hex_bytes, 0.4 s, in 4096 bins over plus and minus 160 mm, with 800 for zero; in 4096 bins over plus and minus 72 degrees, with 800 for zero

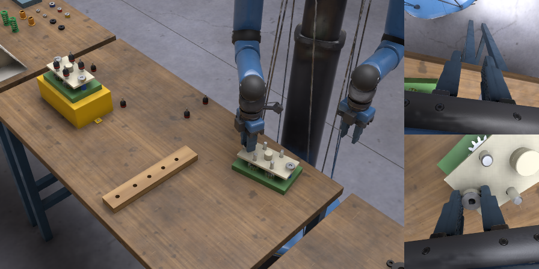R 145 1140 1177, 0 100 0, 41 0 -91, 27. L 457 1096 1171, 0 100 0, 72 0 -69, 30. Base. Camera 1215, 0 68 73, 100 0 0

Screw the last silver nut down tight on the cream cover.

80280B8037FE7FDD53FFF800800800800800800AD4800800800
